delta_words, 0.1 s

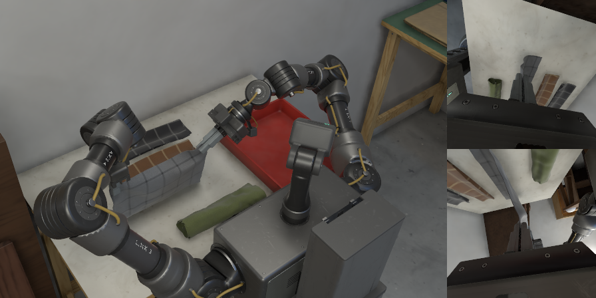R -22 1025 1077, -71 50 -50, 58 1 -81, 2. L -236 1024 919, 2 100 7, -59 -4 80, 2. Base. Camera 1212, 2 69 72, 100 -3 0

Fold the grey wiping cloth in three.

R down 1 away 1 close 2 L left 1 down 2 close 2 B500500500
